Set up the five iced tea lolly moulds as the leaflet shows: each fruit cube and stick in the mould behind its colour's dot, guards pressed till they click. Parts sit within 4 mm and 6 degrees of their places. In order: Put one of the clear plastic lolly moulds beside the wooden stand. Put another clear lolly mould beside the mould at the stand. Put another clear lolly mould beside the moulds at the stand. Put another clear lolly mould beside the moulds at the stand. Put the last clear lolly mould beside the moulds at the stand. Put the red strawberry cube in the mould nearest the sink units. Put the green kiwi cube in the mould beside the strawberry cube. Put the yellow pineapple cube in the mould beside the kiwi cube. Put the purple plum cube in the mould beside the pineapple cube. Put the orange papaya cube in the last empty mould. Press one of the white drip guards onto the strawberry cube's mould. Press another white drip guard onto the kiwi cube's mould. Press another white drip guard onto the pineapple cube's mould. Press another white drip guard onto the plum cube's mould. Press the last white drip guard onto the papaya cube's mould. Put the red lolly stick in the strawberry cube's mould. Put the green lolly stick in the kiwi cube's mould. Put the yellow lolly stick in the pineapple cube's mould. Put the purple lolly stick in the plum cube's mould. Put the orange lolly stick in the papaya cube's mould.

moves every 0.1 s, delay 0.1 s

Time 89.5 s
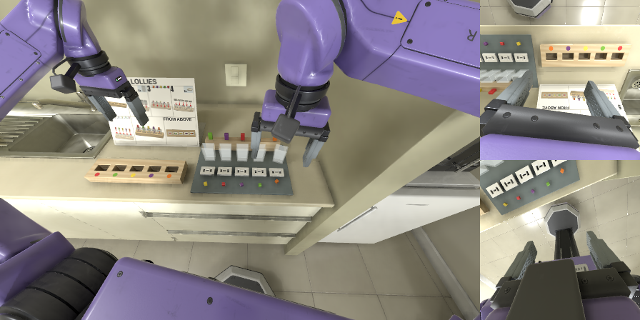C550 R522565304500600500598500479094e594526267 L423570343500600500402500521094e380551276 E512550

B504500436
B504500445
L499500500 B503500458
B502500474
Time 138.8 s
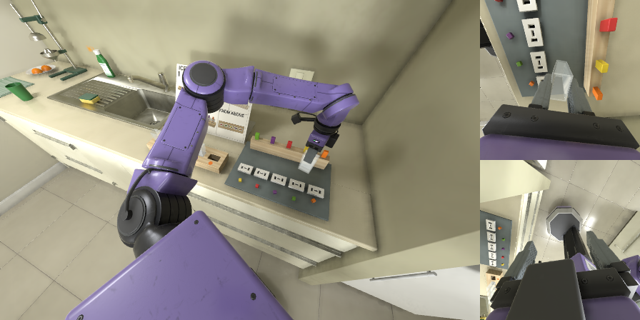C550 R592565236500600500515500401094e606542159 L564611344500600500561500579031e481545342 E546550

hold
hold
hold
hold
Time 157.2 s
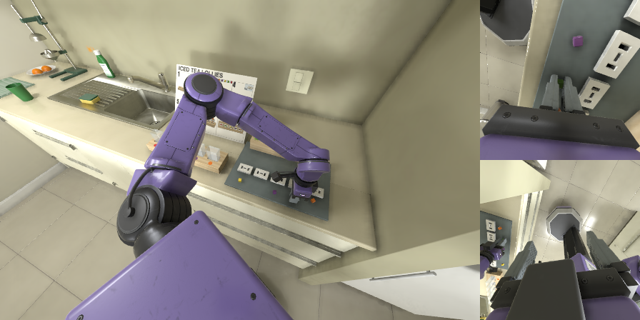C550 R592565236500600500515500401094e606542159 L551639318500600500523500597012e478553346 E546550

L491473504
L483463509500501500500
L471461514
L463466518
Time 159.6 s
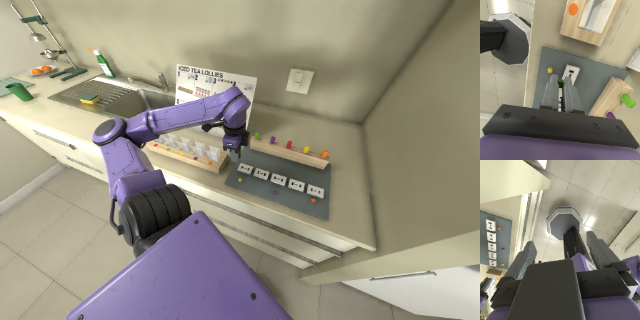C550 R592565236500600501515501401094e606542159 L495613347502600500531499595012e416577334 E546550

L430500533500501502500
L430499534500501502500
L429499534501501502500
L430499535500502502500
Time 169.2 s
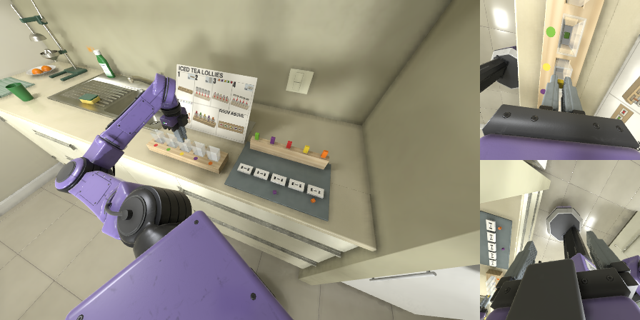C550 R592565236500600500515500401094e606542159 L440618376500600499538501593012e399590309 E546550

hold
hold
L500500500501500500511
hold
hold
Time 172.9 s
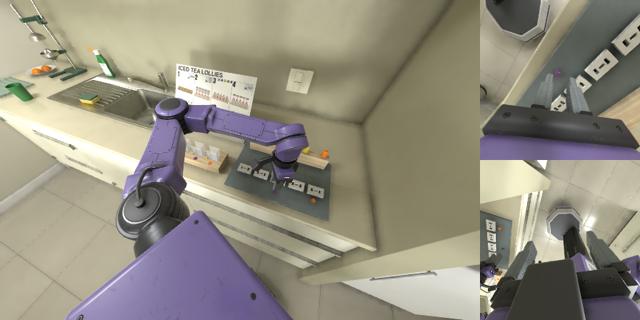C550 R592565236500600500515500401094e606542159 L534627325499600500491500600027e454572350 E546550

Le499506500
L500502500
hold
hold
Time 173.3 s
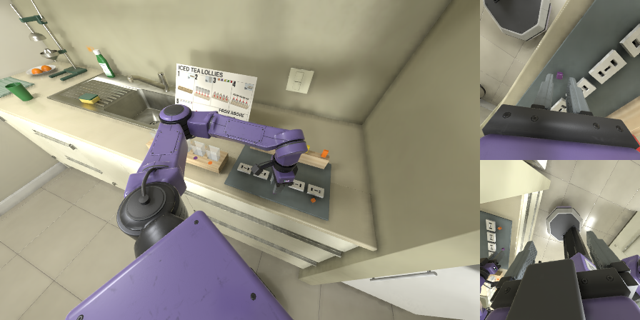C550 R592564236500600500515501401094e606542159 L534630325500600500490500599027e454576350 E546550

hold
L500505499
L500511499500501500500e503508499
L501518499500502501500e503512500
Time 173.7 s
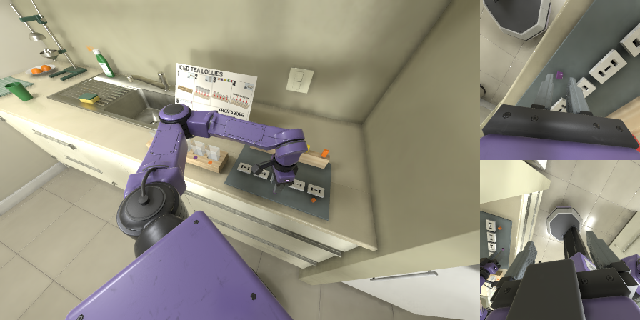C550 R592564236500600500515500401094e605541160 L535629325500600500490500599027e454576350 E546550

L501522500e501515500
L501521500e500514500
L500516500e500512499
L500510499
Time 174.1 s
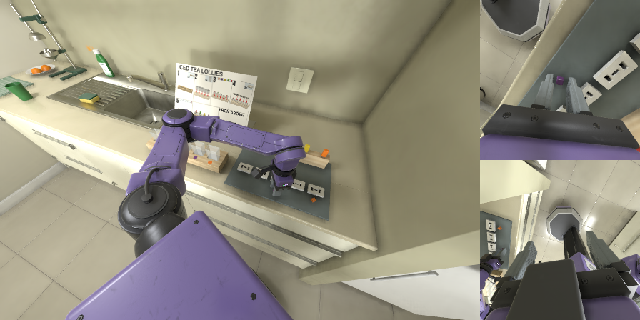C550 R592564236500600500515500401094e605541159 L535636325500600500491500600027e455579350 E546550

hold
L500502500
L500500500500500499483
hold
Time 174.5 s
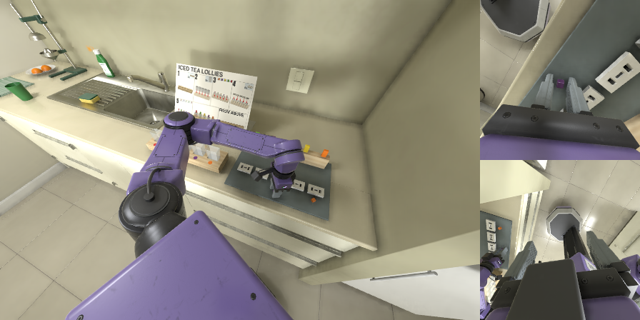C550 R592564236500600500515500401094e606541160 L535638324500600500491500600027e455582350 E546550

hold
hold
L500499500
L499494500
L497487502500501500500
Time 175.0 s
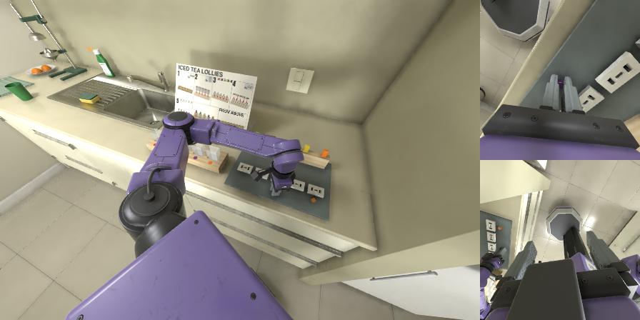C550 R592564236500600500515500401094e606541159 L535638324500600500491500600011e454582350 E546550

L488476507500503500500
L477467513500504500500
L466466519500506500500
L460470522500507500500
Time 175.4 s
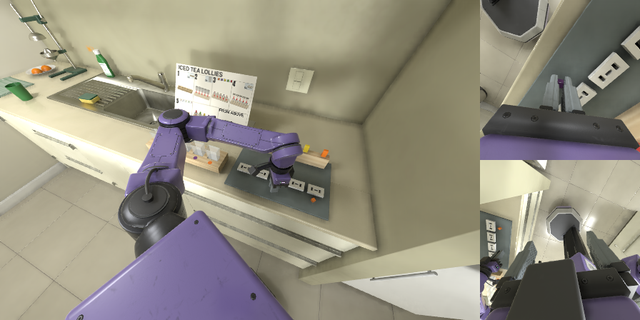C550 R592564236500600500515500401094e605541159 L532632326500600500494500600011e451579350 E546550

L464479520500506501500
L473487515500505501500
L484493509
hold
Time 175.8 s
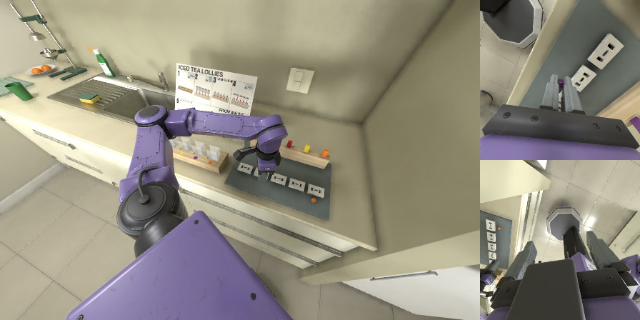C550 R592564236500600500515500401094e606541159 L521624332501600500500500600011e438575346 E546550

L497499502
hold
hold
hold
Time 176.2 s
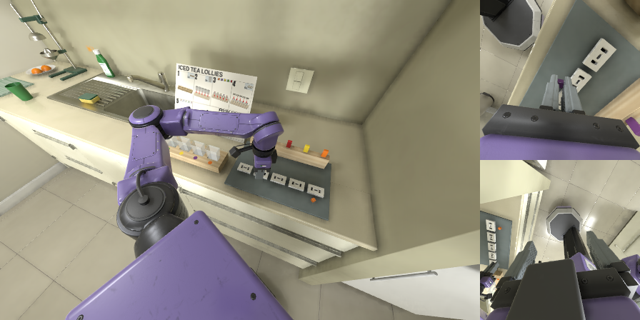C550 R592564236500600500515500401094e605541159 L519623334500600500502500600011e436574346 E546550

L495498503
L489496506500502500500
L476493513500504500500
L464490520500506500500
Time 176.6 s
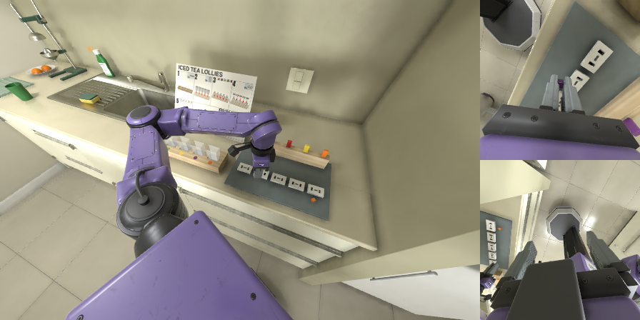C550 R592564236500600500515500401094e605541159 L517623335500600500503500600011e434574345 E546550

L453487527500508500500
L446484531500509500500
L442483533500510500500
L441482533500510500500
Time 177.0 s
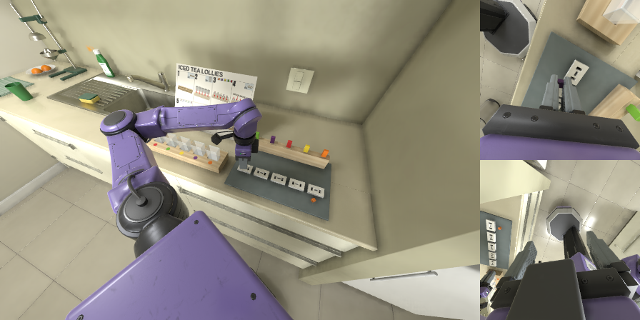C550 R592564236500600500515500401094e606541159 L503619343500600500511500599011e421573338 E546550

L440483534500511500500
L439483534500511501500
Re500500501 L439483535500511501500e471498465
L439483535501510501500e475496467
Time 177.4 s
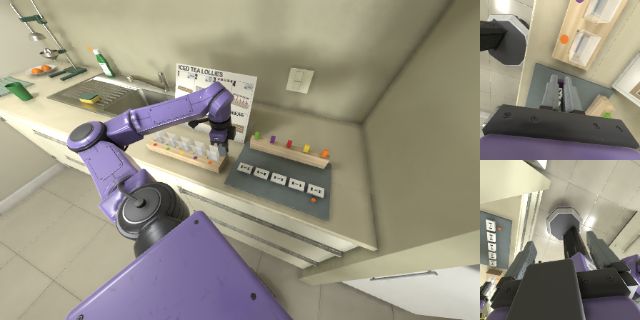C550 R592564236500600500515501401094e606541159 L484613354501600500523500597011e408574326 E546550

L439487535501510501500e479494469
L441493533501510501500e482495472
L448506529500509501500e487497478
L459517523500507501500e490497482
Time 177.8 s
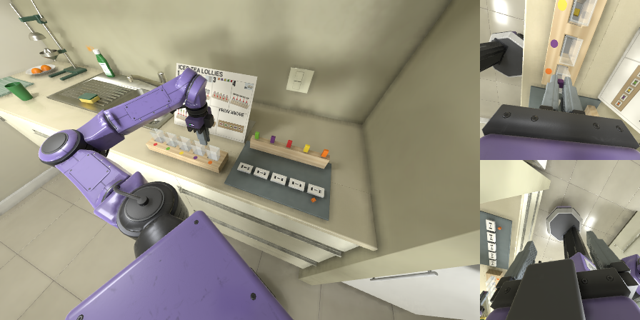C550 R592564236500600500515500401094e606541160 L465609365501600500533500594011e400573316 E546550

L473523515e493501488
L486521508e496500492
L494514504e498503497
L498508501e499500498
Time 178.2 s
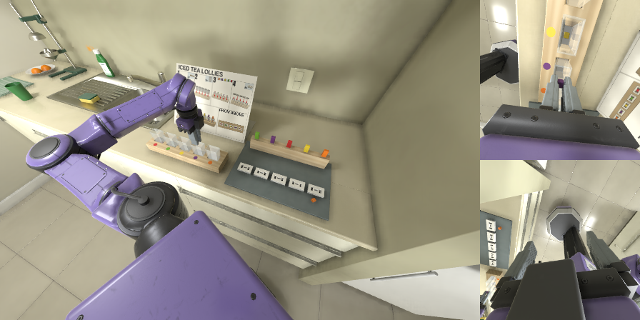C550 R592564236500600500515500401094e606541159 L457616369500600500538500593011e398572311 E546550

Le499501499
hold
hold
hold
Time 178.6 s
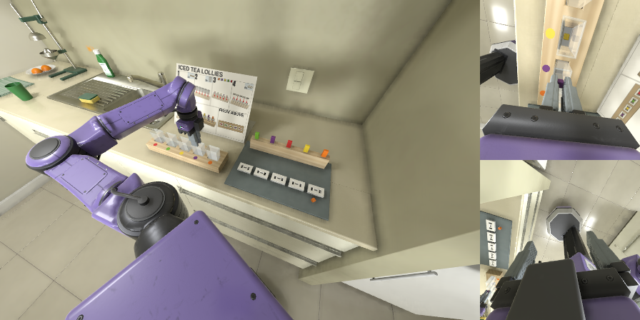C550 R592564236500600500515500401094e606541160 L456617370500600500538500593011e398573311 E546550

L500500500500500500511
hold
hold
hold
L500498500
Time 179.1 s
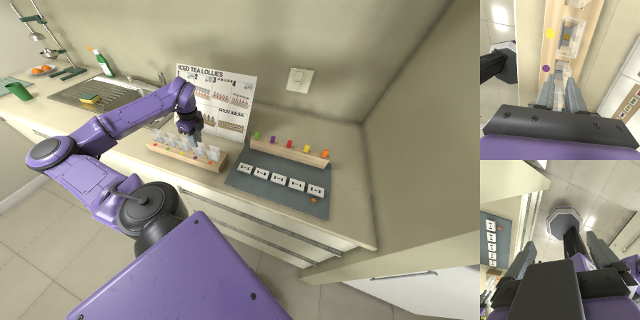C550 R592564236500600500515500401094e606542160 L456617370500600500538500593022e398573311 E546550

L501493500500501500500
L504487498
L515481493500503500500
L528479486500506500500
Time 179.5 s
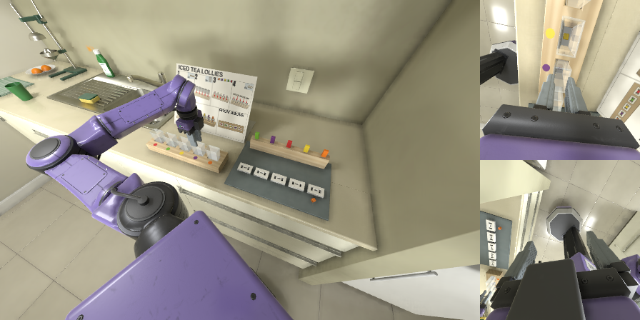C550 R592564236500600500515500401094e606542159 L457616369500600500538500592022e398573311 E546550

L544485478500510500500
L556494472500512500500
L563502469500513500500
L565508468500514500500
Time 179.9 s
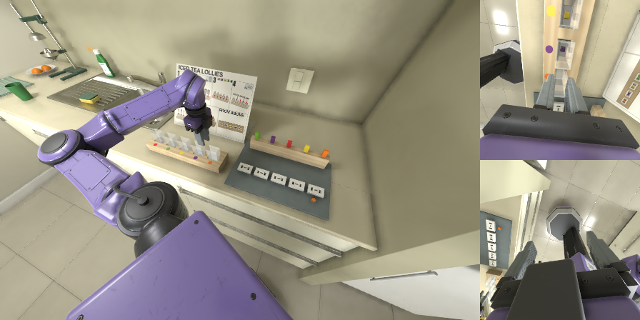C550 R592564236500600500515500401094e606541160 L468611364500600500546500589022e401573317 E546550

L566511467500514500500
L566513467499514499503
L566513467499514499500
L566513467500515499495
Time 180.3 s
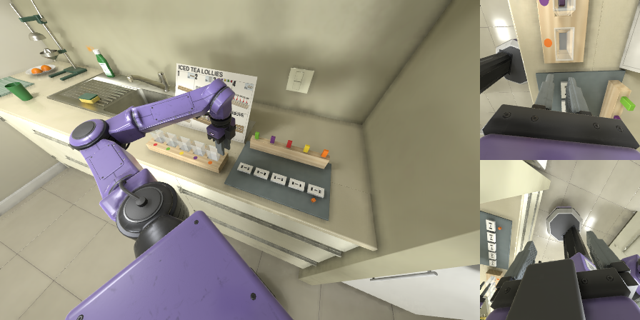C550 R592564236500600500515500401094e606541160 L489614354499600500559500581025e410573329 E546550

L566513466500515499500e553502539
L566513466500514499500e560504537
L567514466500514499505e565506534
L567513467500514499500e569506528
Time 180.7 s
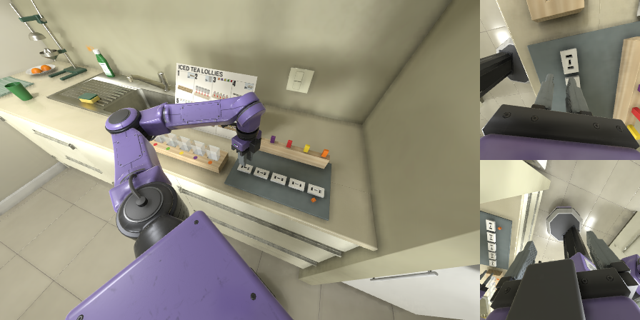C550 R592564236500600500515500401094e606541160 L509617344499600500571500570020e426573341 E546550

L567514467499514499500e573508522
L567514467499514499500
L567514466500514499500
L567514466500514499500
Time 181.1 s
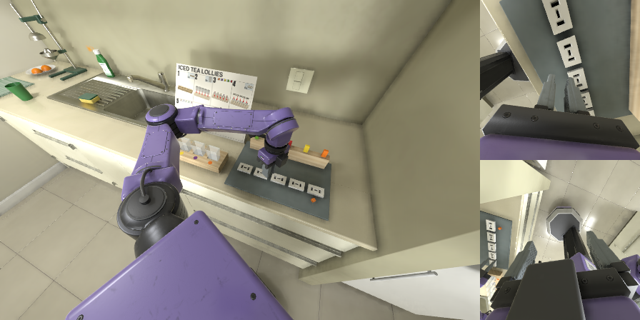C550 R592564236500600500515500401094e606542159 L530622333499600500581501559020e449576349 E546550

L567513466500515499500
L567513467500515499500
L563512469500514499500
L558511472500512499500
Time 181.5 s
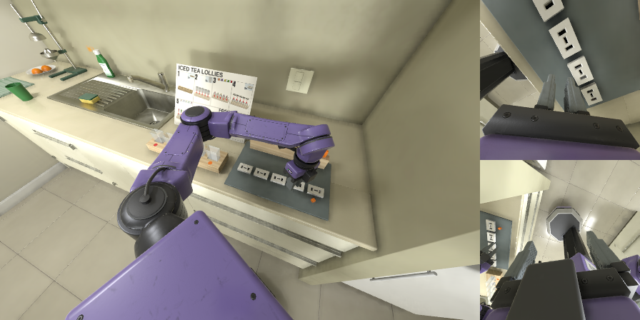C550 R592564236500600500515500401094e606542159 L551626323499600500589501545020e472578350 E546550

L546509478500509499500
L533507484500507499500
L519504491
hold
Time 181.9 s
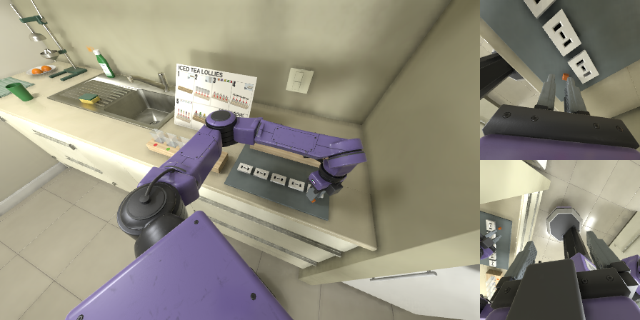C550 R592564236500600500515500401094e605542160 L566629316499600500593501536020e489578346 E546550

hold
hold
hold
L501505500
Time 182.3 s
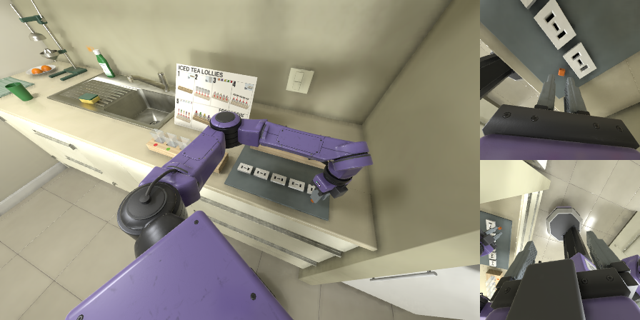C550 R592564236500600500515500401094e606542159 L569630314500600500594500533020e491578345 E546550

L501511501500501500500
L501518501500502500500
L501522501
L500521501
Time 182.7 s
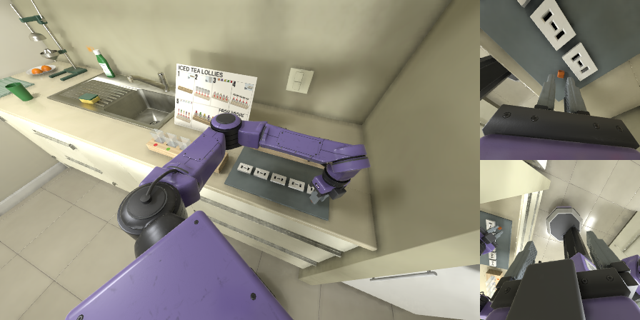C550 R592564236500600500515500401094e606542160 L570632314500600500595500532020e491580345 E546550

L500517500
L500510500
hold
hold
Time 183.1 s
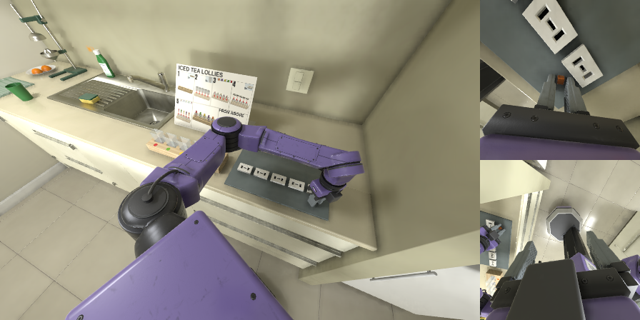C550 R592564236500600500515500401094e606542159 L570638314500600500595500531020e491583344 E546550

L500500500500500500489
hold
hold
hold
L500499500
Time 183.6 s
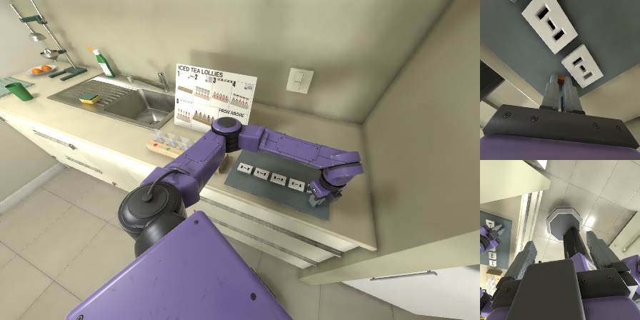C550 R592564236500600500515500401094e606542159 L570639314500600500595500531011e491583344 E546550

L499494501500500500496
L496487502500499500508
L486477507500497500500
L475470512500494500500
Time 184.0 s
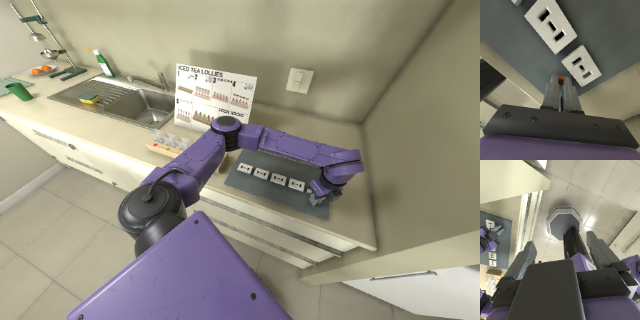C550 R592564236500600500515500401094e606542159 L569636315500600500595500532010e491582345 E546550

L464470518500491500500
L457474521500489500500
L461482519500490501500e461496510
L470489515500492501500
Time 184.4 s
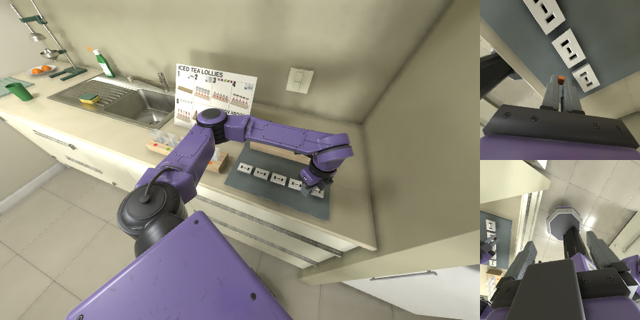C550 R592564236500600500515501401094e606542159 L559627320501600500591499541011e481578348 E546550

L482495508
L492498504
hold
hold
